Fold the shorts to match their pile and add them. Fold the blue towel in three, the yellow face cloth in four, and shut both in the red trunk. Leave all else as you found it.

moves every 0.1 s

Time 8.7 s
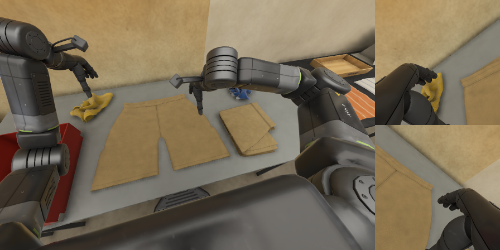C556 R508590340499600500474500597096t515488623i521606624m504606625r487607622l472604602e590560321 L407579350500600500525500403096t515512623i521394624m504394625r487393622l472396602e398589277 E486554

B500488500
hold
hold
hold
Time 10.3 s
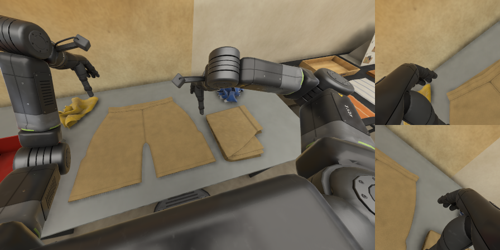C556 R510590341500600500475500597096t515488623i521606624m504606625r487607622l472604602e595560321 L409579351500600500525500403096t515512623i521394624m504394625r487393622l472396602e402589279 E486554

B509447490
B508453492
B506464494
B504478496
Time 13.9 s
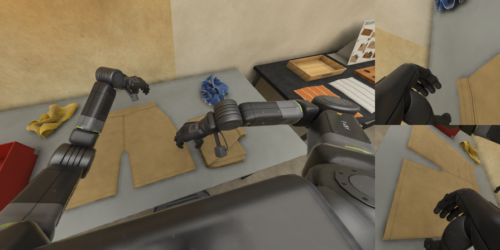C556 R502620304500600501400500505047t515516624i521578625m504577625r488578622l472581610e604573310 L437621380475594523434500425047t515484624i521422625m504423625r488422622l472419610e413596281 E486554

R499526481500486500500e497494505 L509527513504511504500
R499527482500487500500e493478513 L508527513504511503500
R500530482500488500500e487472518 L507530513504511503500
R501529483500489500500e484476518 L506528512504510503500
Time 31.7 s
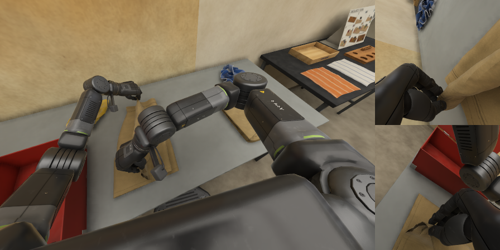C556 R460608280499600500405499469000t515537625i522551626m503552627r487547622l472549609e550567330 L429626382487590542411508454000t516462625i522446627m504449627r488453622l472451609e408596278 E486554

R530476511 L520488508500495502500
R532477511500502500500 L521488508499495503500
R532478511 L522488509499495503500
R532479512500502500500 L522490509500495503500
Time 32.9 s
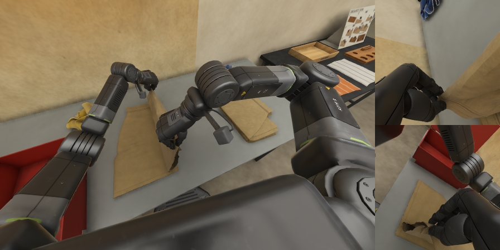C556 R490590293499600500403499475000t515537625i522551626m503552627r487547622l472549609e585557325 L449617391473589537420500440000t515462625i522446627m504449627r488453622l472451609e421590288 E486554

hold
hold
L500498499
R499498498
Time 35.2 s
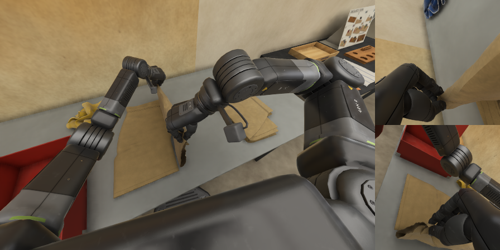C556 R497584296499600500400499496000t515537625i522551626m503552627r487547622l472549609e593553321 L458614395470588536423500436000t515461624i523446627m504449627r488453622l472451609e428587292 E486554

hold
hold
hold
R494503497500499499500 L493501496500501500500
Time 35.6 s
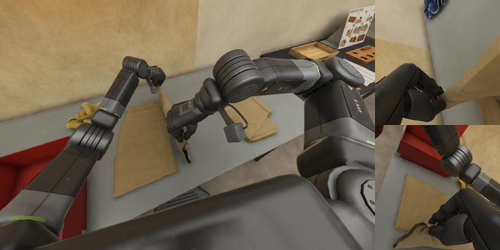C556 R496584296499600500400499496000t515537625i522551626m503552627r487547622l472549609e593553321 L458614395470588536423500437000t515461624i523446627m504449627r488453622l472451609e428587292 E486554

R489508494500498499500 L487503494500502500500
R484512491500497500500 L481505491500503499500
R481514490500497500500 L478505490499503499500
R479515490500497500500 L478506490499504499500
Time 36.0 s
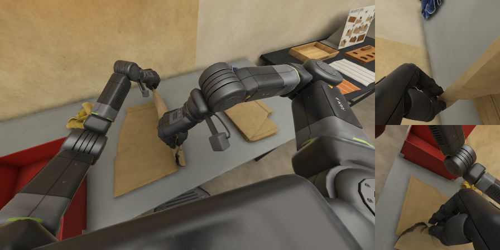C556 R490590292500600500400500491000t515537625i522551626m503552627r487547622l472549609e586556325 L450616392472589537420500440000t515461624i523446627m504449627r488453622l472451609e423589289 E486554

R479515490500497500500 L480506491499504499500
R480516490500496500500 L482507491500503499500
R480516490501496500500 L484506492501503499500
R481516490501497501500 L486506492500503499500
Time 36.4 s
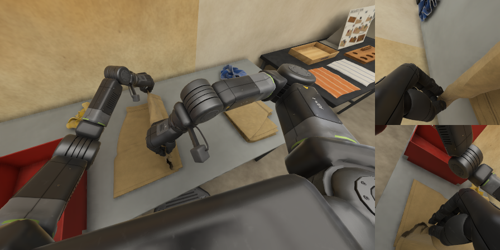C556 R481597289500600500401500486000t515537625i522551626m503552627r487547622l472549609e575561328 L443620388475589538417501444000t515461624i523446627m504449627r488453622l472451609e417592286 E486554

R480516490500497501500 L486507492500503498500
R480515491500497500500 L487506493
R480516491500496500500 L488507494501502498500
R481516491500497500500 L489507495501503498500
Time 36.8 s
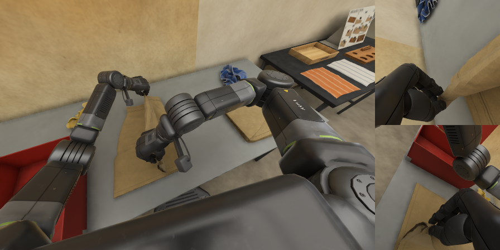C556 R473604285500600500402500481000t515537625i522551626m503552627r487547622l472549609e565566329 L438623386479589540415504447000t515461624i523446627m504449627r488453622l472451609e414594282 E486554

R481516490500497500500 L489507494501503498500
R481516491501497501500 L489507494500503499500
R481517491501497501500 L490507494500503499500
R482517491500497500500 L491507495500503498500
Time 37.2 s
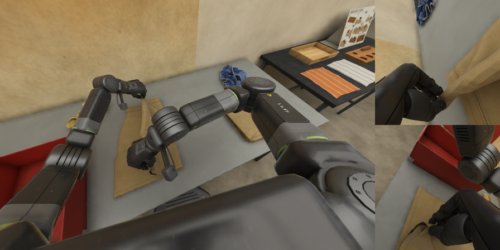C556 R465611282500600500403500477000t515537625i522551626m503552627r487547622l472549609e556571329 L434626384483590541413506451000t515461624i523446627m504449626r488453622l472451609e411596280 E486554

R482517491500497500500 L491507495501503498500
R482517492500497500500 L491508496501503499500
R483517492500497501500 L492508496500502499500
R483518491500497501500 L492508496500502498500
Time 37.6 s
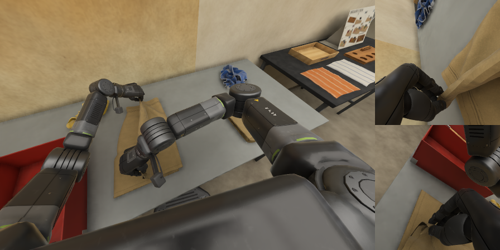C556 R457619279500600500404500473000t515537625i522551626m503552627r487547622l472549609e548576327 L430630382487590542412508454000t516461624i523446627m504449626r488453622l472451609e410597278 E486554

R483518491500497500500 L493508495500503498500
R483518491500497500500 L493508496501503498500
R483518492500497501500 L493508496501503498500
R484519492500497501500 L493508496500503498500
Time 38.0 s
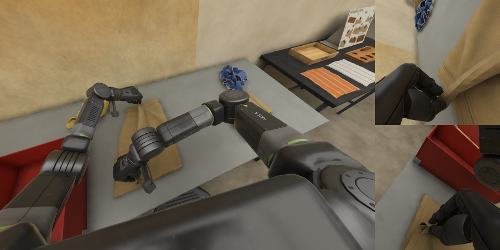C556 R450627275500600500405500468000t515537625i522551626m503552627r487547622l472549609e540581324 L427634381492590544410512458000t516461624i523445627m504449626r488453622l472451609e409598276 E486554

R484519492500497500500 L494508496500503498500
R485519493500497500500 L494509497501504498500
R485518493500497501500 L494509496501504497500
R486518493501497501500 L495508497500504497500
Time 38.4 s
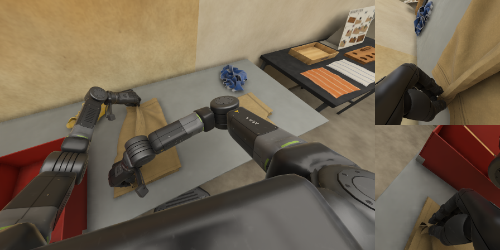C556 R443636272500600500407500464000t515537625i522551626m503552627r487547622l472549609e534585321 L424639380498589545408516463000t516461624i523445627m504449626r488453622l472451609e409599276 E486554

R488516494 L497507497500504497500
R491513495500498500500e489502496 L498505498501503498500
R494509496e491497499 L498504498501502499500
R497504498
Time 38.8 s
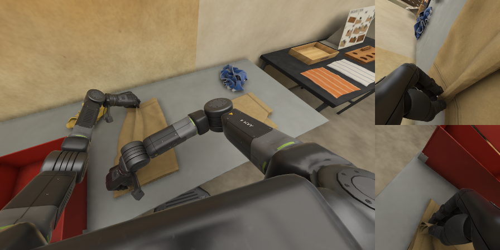C556 R439641270500600500408500462000t515537625i522551626m503552627r487547622l472549609e529586319 L423641379502589545408519467000t516461624i523445627m504449626r488453622l472451609e409598276 E486554

hold
R501499499 L501499499
hold
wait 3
R502499500 L501500500
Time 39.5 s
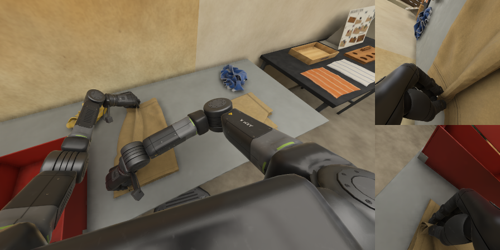C556 R439641271500600500407500462000t515537625i522551626m503552627r487547622l472549609e529586319 L423641379502589545408519467000t516461624i523445627m504449626r488453622l472451609e409598276 E486554

hold
hold
hold
R500500499500500501500t505541478i497478489m502487493r500502500l500502501e499497501 L501499499498499502500t504464481i496524489m501511494r500498500l500498501
R500501498499500502500t502520491i498494496m501500496r499511501l498509502e499495502 L500499499495498504500t501484492i498508495m500499497r499489501l498490502
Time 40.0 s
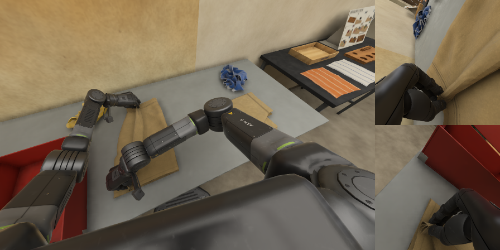C556 R439642271499600500407499462000t516538625i521552626m507552627r487548622l472550609e529585319 L423642379500590543408516466000t516461624i523445627m505449626r488452622l472450609e410598277 E486554

R499501498499500503500t500493499i499513500m499511498r499523502l499519501e499495503 L500499499494497506500t499508499i498490498m500489498r499477502l500480501
R499501498499500503500t499483499i500518499m498516499r499521500l500520500e499496502 L500500499495497506500t499518500i498489498m499484499r500483500l501477500
R498500498t500480500i500519499m498516500r501514499 L499499498495497506500t499521501i499484499m500483500r501491499l502485499
R497500498499500502500t500487500i500511499m499511500l501508499 L497498498496497506500t500514501i500489500m500488501r501494498
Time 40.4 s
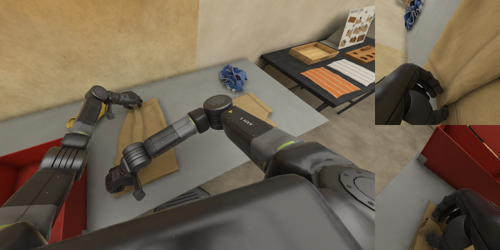C556 R438642270496600498408496462032t515523624i521571625m504569625r487571622l471571610e528583320 L422642378490593536408506461032t515477624i521430625m504431625r487433622l472427610e409596278 E486554

R497500498499500502500t500497500i500503500m499504500l501504499 L497499498496497507500t500504500i500495500m500495500
R497499497499500502500 L497499498495497507500t500499500
R496499497499500503500e500507496 L497498498495497507500i500501500
R495499497e501510495 L496498497496497506500
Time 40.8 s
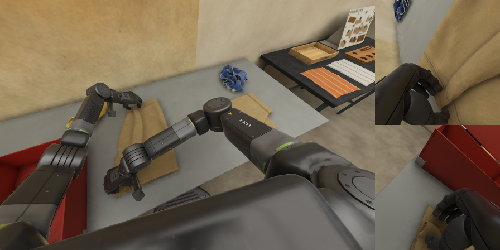C556 R435642269493600497408492462034t515522624i521572625m504571625r487572622l472574609e528585319 L420642378480594529410494457035t515478624i521428625m504428625r488428621l472426610e409595279 E486554

hold
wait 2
R501499499 Li500501500
hold
L501499499500500501500
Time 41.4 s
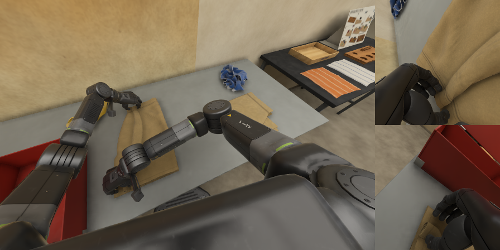C556 R435642269492600497408492462034t515522624i521572625m504571625r487572622l472574609e528587318 L419642377478594528411492456035t515478624i521428625m504428625r488428621l472426610e409594279 E486554

R499499498 L498499498
R497499497e498507496 L494499496
R493500496e496510493 L490499494i500501500
R490500495e493511491 L486499493
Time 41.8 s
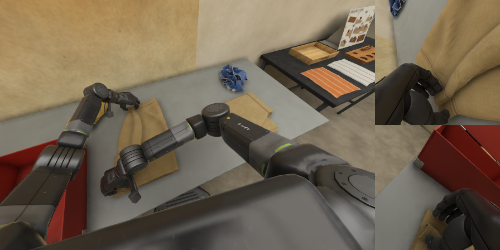C556 R432642268493600497408492462034t515522624i521572625m504571625r487572622l472574609e527589317 L416642376477593528411492456035t515478624i521428625m504428625r488428621l472426610e407594278 E486554

R488499494e490507491 L484499492
R488499493 L483499492
R487499493 L484498492
R486499493500500501500 L483499491
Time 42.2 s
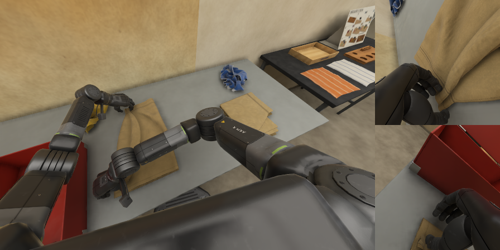C556 R427643265493600497408492462034t515522624i521572625m504571625r487572622l472574609e522591313 L408642372478593528411492456035t515478624i521428625m504428625r488428621l472426610e403594275 E486554

R486499493 L483499491
R485499492 L483498492i500502500
R487499493 L486498493
R490498494 L489498494
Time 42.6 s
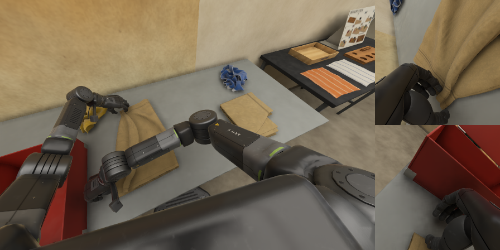C556 R421643262492600497408491462034t515522624i521572625m504571625r487572622l472574609e516591310 L402642369478593528411492456034t515478624i521429625m504428625r488428621l472426610e400594273 E486554

R495498496 L494498496
hold
L501499499
R501499500 Li501499500
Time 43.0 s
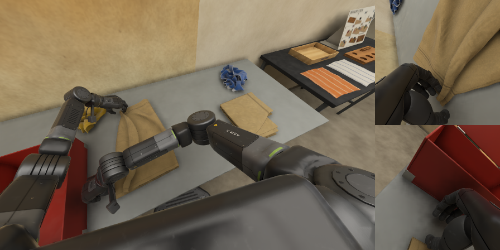C556 R420642262492600497408491462034t515522624i521572625m504571625r487572622l472574609e515591309 L400642369477593528411492456034t515478624i521430625m504428625r488428621l472426610e399594272 E486554

hold
R503493501
R508482505501502498500 Li500499500
R514471511501504497500 Li500500501
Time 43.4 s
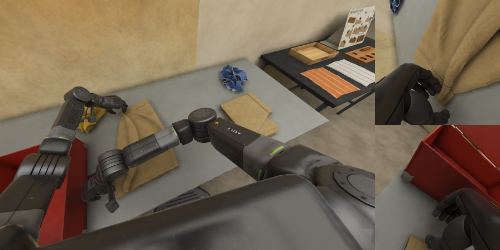C556 R421639263493600497407492463034t515522624i521572625m504571625r487572622l472574609e516589311 L400642369477593528411492456035t515478624i522429625m504428625r488428621l472426610e400594272 E486554

R518463515501505496500e509482516
R522463518502505496500e512481517
R523468519502506496500e514482516 Li499500500
R525477521501507496500
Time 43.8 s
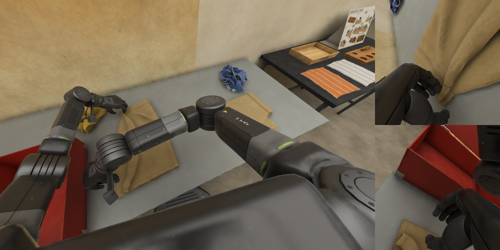C556 R430624271499600500404499472034t515522624i521572625m504571625r487572622l472574609e521581318 L400642369477593528411491456034t515478624i521429626m504428625r488428621l472426610e399594272 E486554

R526484522500508498500
R527487524500509499500 Li500499499
R528489525500510500500
R529490525500510500500
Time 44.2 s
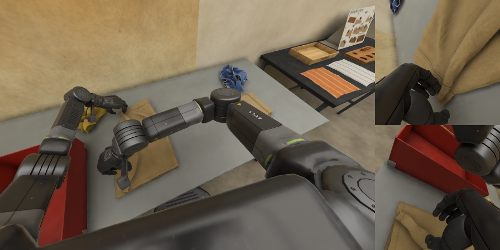C556 R441619282499600500401499485034t515522624i521572625m504571625r487572622l472574609e532578324 L400642369477593528411492456035t515478624i521428625m504428625r488428621l472426610e399594272 E486554

R530490526500510500500
R530490526500509499500
R530491527500509499500e535497506 Li500501500
R531492528500510500500
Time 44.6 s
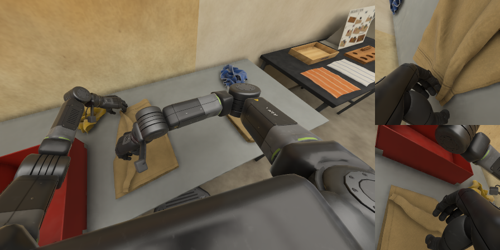C556 R453615293500600500400500499034t515522624i521572625m504571625r487572622l472574609e547576327 L400642369477593528411492456035t515478624i521428625m504428625r488428621l472426610e399594272 E486554

R533493530500510500500
R533493531500509500500
R533494531500509500500
R534494532500510500500
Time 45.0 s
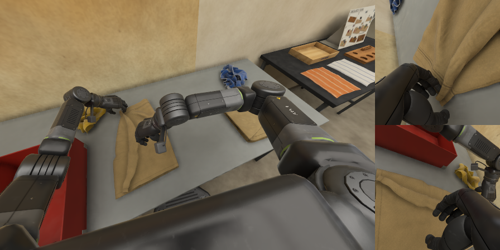C556 R467613307499600500401499513034t515522624i521572625m504571625r487572622l472574609e564574327 L400642369477593528411492456035t515478624i521429625m504428625r488428621l472426610e399594272 E486554

R536495533500510499500
R536495534501509499500
R537496535501509500500
R538496537500510500500
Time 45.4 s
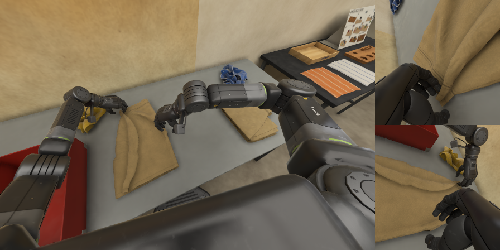C556 R482611322500600500404500527034t515522624i521572625m504571625r487572622l472574609e582570324 L400642369477593528411492456035t515478624i521429625m504428625r488428621l472426610e399594272 E486554

R539497537500510500500
R537497537500509500500
R536499534500508499500
R530499529500507500500
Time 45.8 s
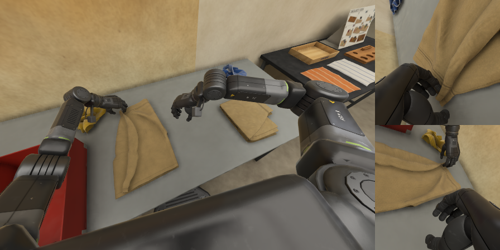C556 R495611335500600500407500538034t515522624i521572625m504571625r487572622l472574609e596567318 L400642369477593528411491456034t515478624i521429625m504428625r488428621l472426610e399594272 E486554

R524499523500506500500
R516499515500504500500
R507499506
hold
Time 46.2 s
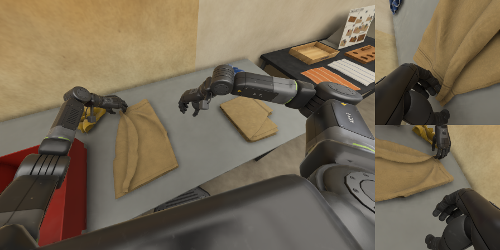C556 R502611343499600500410500543034t515522624i521572625m504571625r487572622l472574609e601566315 L400642369477593528411491456034t515478624i521429625m504428625r488428621l472426610e399594272 E486554

hold
hold
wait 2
R499499499
hold
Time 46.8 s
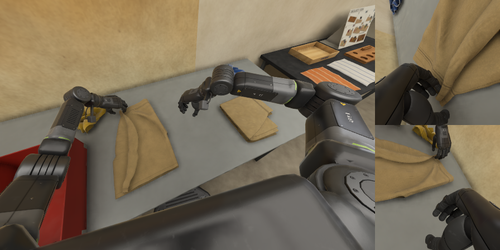C556 R502611343500600500410500543034t515522624i521572625m504571625r487572622l472574609e601566315 L400642369477593528411491456034t515478624i521429625m504428625r488428621l472426610e399594272 E486554

hold
hold
L501496495
L503494489
L504493484499500500500e489503486
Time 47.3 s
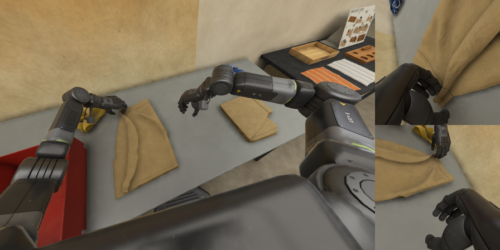C556 R502611343500600500410500543034t515522624i521572625m504571625r487572622l472574609e601566315 L401640366477593527411491456034t515478624i521429625m504428625r488428621l472426610e397595269 E486554

L505494481498500500500
L506496480498500500500
L507498479497500500500
L507498479497500500500
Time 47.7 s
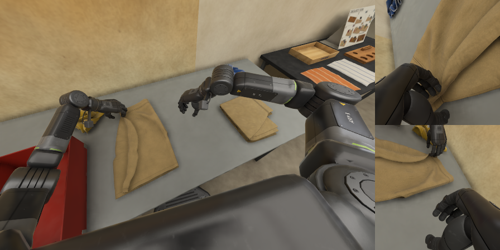C556 R502611343500600500410500543034t515522624i521572625m504571625r487572622l472574609e601566315 L403639359477594525411490456034t515478624i521429625m504428625r488428621l472426610e393597263 E486554

L507498479497499500500
L507498479497499499500
L508498479497500499500
L508498479497500500500
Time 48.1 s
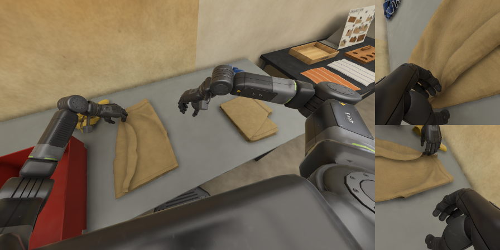C556 R502611343500600500410500543034t515522624i521572625m504571625r487572622l472574609e601566315 L407639349478595520411488456034t515478624i521429625m504428625r488428621l472426610e390599257 E486554

L507498479497500500500
L507499479
L507498480498500499500
L507499479497500499500
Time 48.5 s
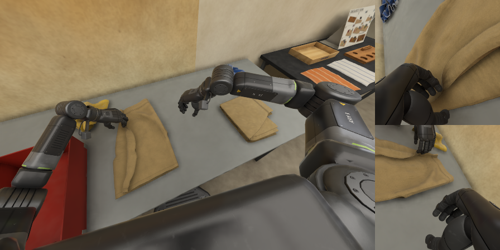C556 R502611343500600500410500543034t515522624i521572625m504571625r487572622l472574609e601566315 L410639341478596517411487456034t515478624i521429625m504428625r488428621l472426610e388600250 E486554

L507499479
L506499480498500500500
L506498483498500500500
L504498486
